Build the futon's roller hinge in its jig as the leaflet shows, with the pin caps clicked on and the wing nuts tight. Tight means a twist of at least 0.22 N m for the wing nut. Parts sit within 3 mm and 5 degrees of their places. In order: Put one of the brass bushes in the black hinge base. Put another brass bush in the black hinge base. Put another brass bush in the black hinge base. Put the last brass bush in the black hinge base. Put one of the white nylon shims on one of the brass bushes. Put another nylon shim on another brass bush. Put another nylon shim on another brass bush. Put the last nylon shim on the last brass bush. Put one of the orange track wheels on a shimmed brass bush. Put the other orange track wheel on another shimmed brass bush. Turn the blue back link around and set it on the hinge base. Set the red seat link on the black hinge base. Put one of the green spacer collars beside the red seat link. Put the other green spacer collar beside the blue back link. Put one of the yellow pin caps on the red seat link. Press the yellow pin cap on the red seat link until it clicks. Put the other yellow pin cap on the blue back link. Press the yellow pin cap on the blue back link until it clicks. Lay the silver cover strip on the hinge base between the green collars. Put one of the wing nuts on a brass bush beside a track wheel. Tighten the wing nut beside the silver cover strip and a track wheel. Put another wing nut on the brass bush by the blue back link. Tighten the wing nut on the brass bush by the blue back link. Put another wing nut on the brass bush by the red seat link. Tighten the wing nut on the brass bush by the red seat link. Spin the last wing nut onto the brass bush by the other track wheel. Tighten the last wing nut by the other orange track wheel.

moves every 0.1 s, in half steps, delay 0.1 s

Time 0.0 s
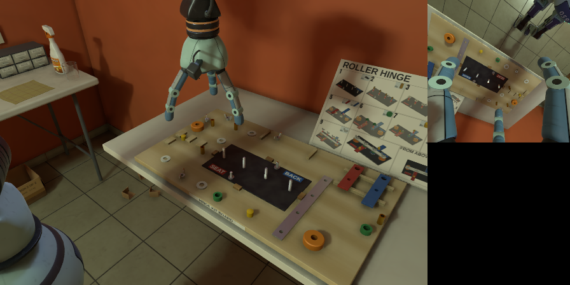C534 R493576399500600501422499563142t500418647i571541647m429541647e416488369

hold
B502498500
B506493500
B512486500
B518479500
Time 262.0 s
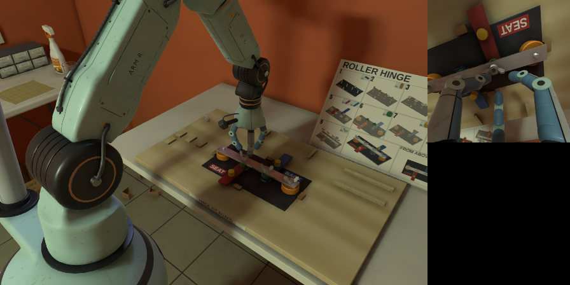C534 R520638446500600500499500600039t500476645i525514647m475514647e482509403

R462500504
R467500520t500496501
R481500533500502500500t500499500
R494502538t500501500
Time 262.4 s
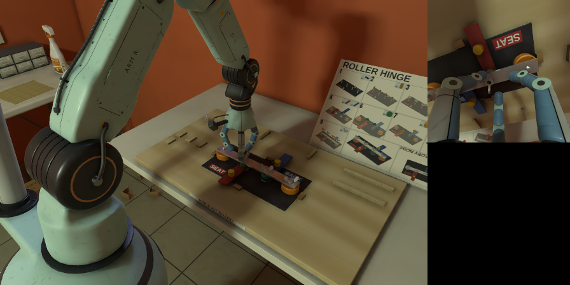C534 R513638446500600500500500600044t500468647i525514647m475514647e479508404

R509500535t500503499
R523500529500502500500t500505499
R533502517t500507499
R538502504t500507499
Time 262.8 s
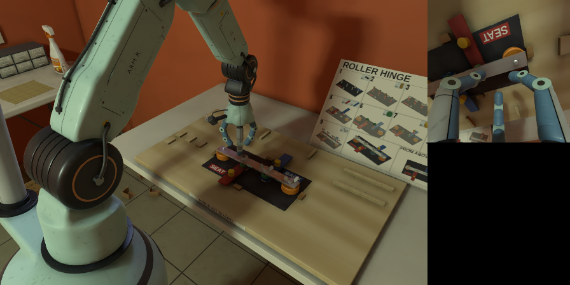C534 R515638453500600499501501600045t500467647i525514647m475514647e480511407

R535500487t500505499
R530500474502502500500t500502499
R515500466
R501500464t500498500
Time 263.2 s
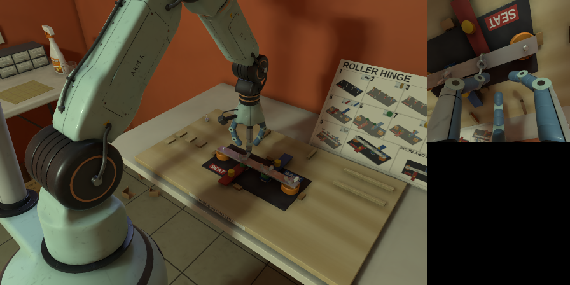C534 R521638451500600500502500600039t500475646i525514647m475514647e483512406

R485502466t500496501
R473502474498502500500t500495502
R466502489t500493502
R463502502t500494502
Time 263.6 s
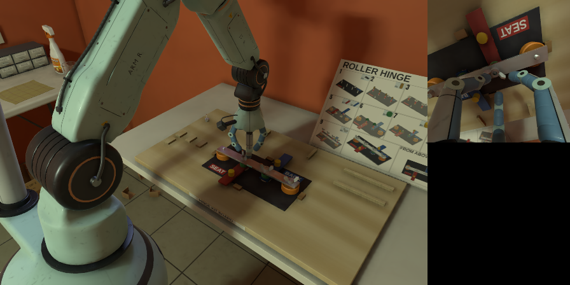C534 R518638444500600500503500600040t500474646i525514647m475514647e481508403

R468500518t500496501
R477500530500502500500
R492500537
R506500538t500503499
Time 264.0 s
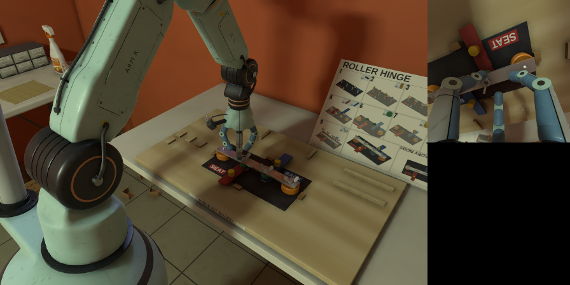C534 R512638447500600500504500600045t500467648i525514647m475514647e479508405

R522500531502502500500t500504499
R532500521t500506499
R536500503500502500500t500506499
R537502489t500505499
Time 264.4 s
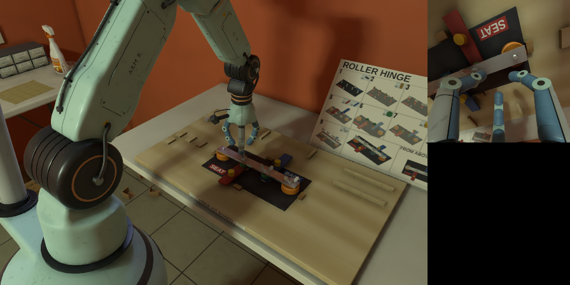C534 R516638454500600500505500600044t500468647i525514647m475514647e480511407

R532500476t500503499
R517502467
R501502464500502500500t500498500
R488500467
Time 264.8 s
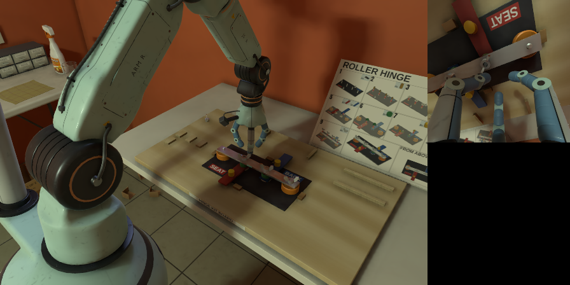C534 R522639450500600500506500600039t500476645i525514647m475514647e483512406

R475500472t500495502
R467502483t500494502
R463502501500502500500t500493502
R464500517
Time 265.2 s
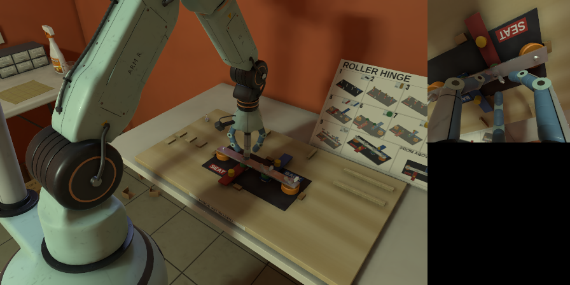C534 R517639444500600500507500600041t500472646i525514647m475514647e480508403

R474500529t500497501
R489500534500502500500
R507500536t500502500
R520502533t500504499
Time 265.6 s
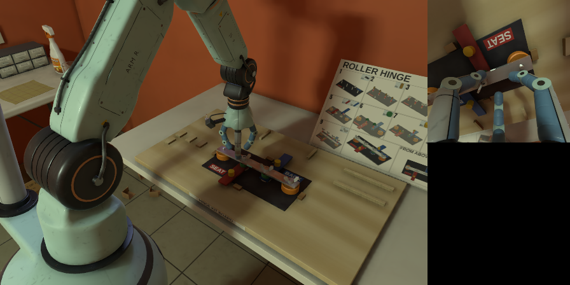C534 R512639449500600500508500600045t500466648i525514647m475514647e479509405

R530502523t500506498
R537500510500502500500
R537500491t500506498
R533500478t500504499
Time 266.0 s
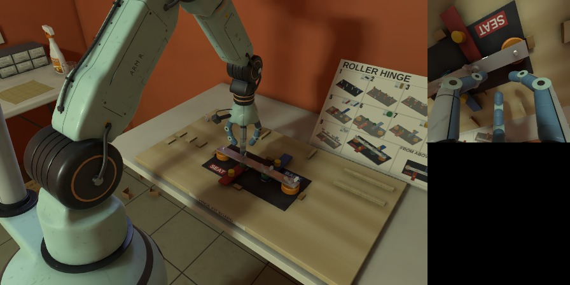C534 R518639454500600499509501600042t500471646i525514647m475514647e482513407

R519502467
R506502462500502500500t500499501
R488502469t500497501
R478502477t500495502
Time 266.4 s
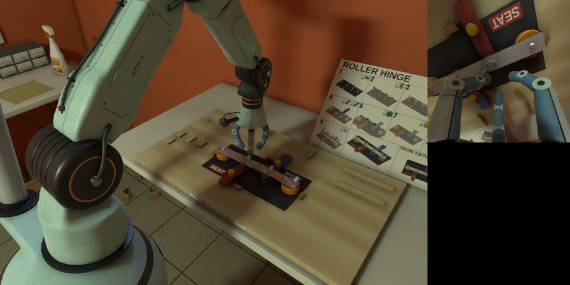C534 R522639447500600500510500599038t500476645i525514647m475514647e483511404

R482502486t500494502
R491502494t500493502
Rt500494502
Rt500495501
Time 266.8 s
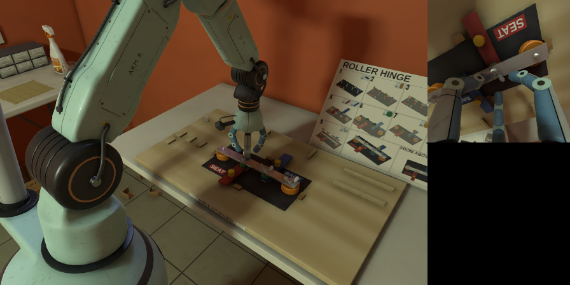C534 R519639445500600500510500599041t500472646i525514647m475514647e482510404

Rt500498501i498499500m501499500
R498500498500498500500t500505500i495497500m504497500
R499502494500492500500
R500502492500490500500t500506500i495497500m505498500
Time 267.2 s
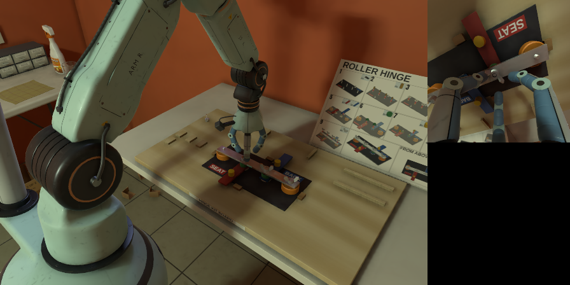C534 R519639445500600500509501600040t500471647i524513647m476514647e482510404

R500502492502490500500i498499500m502499500
R499500494502492500500t500508497i491495496m509495496
Rt500515494i482490491m517490492
Rt500517492i478488488m521488489
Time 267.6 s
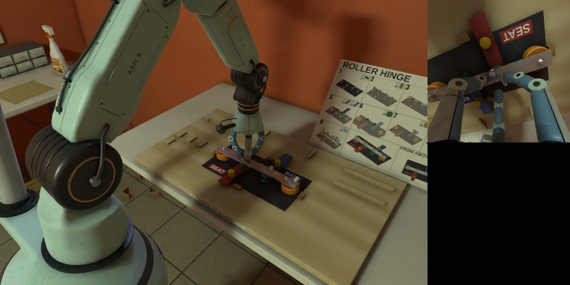C534 R519640443500600500502500600028t500478647i519510646m481511646e482509403

Rt500508497i487493494m511494495
Rt500490504i507504503m489506506
Ri509505504m485509508
Rt500491504i510506504m484510507
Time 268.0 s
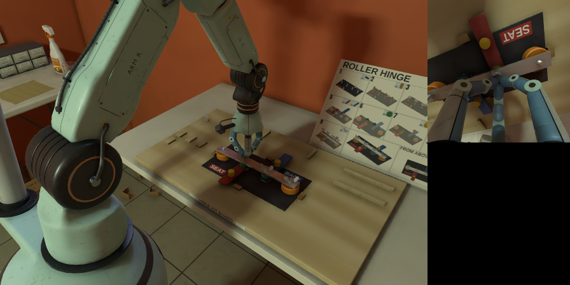C534 R518640443499600500502500600005t500489642i511506644m494503641e482509403

Ri505503502m494504503
Ri501500500m500501500
Ri498499499m502499499
hold
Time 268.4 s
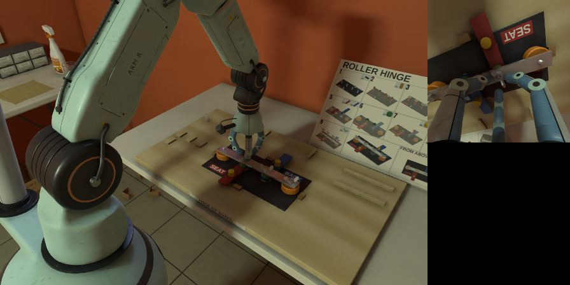C534 R519640443500600500502500600027t500480646i519511647m481511647e482509403

R500500500500510500500
R500500498500524500500
R501500496500540500500
R501500496500556500500
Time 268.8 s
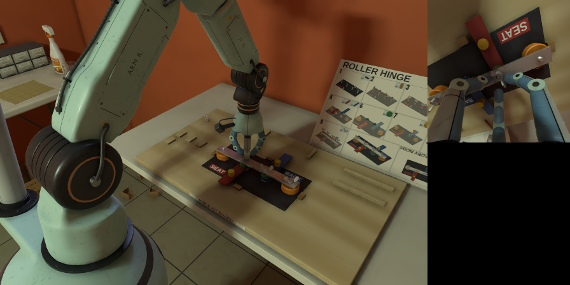C534 R519640443500600500514500599025t500480646i518510646m482511646e482509403

R501500496500564500500
R501500494500564500500
R499500494500566500500
R499500496500564500500
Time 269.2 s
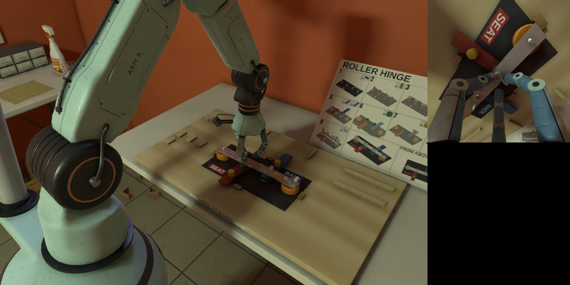C534 R519640441500600500562500578025t500480646i518510646m482511646e482509402

R497500495500566500500
R497500495500564500500
R496500497500558500500
R496500499500548500500
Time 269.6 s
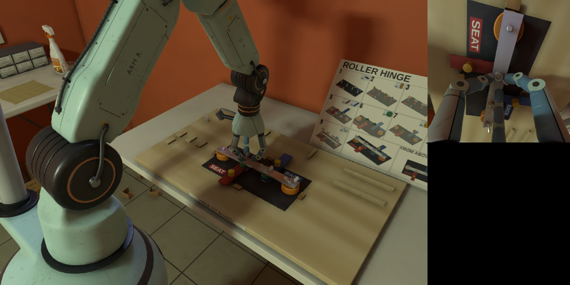C534 R519640440500600500589500546025t500480646i518510646m482511646e482508402

R496500499500542500500t500499501i499500500
R498500500500540500500
R498500502500540500500
R498500502500540500500t500498501
